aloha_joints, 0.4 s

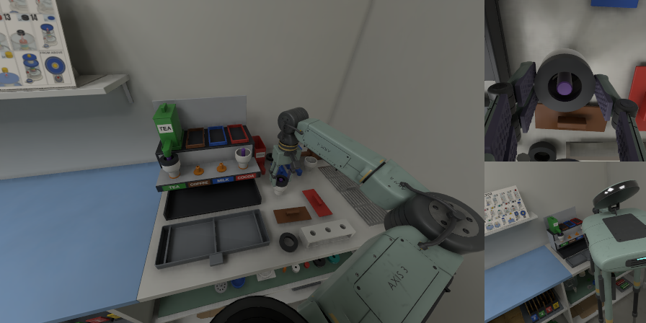R joints 53 98 -80 100 -80 99 -157, 729 -23 97, 0 0 -100, 43 -90 0, 57. Torso joints 605. Base. Head 13 38. Camera 240 20 547, 77 18 -62, 23 -97 0
[0.929, 1.717, -1.388, 1.743, -1.394, 1.725, -2.741, 0.47, 0.605, 0.000, 0.000, 0.000, 0.234, 0.663]

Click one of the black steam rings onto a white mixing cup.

[0.965, 1.809, -1.244, 1.892, -1.235, 1.796, -2.579, 0.40, 0.605, 0.000, 0.000, 0.000, 0.235, 0.663]
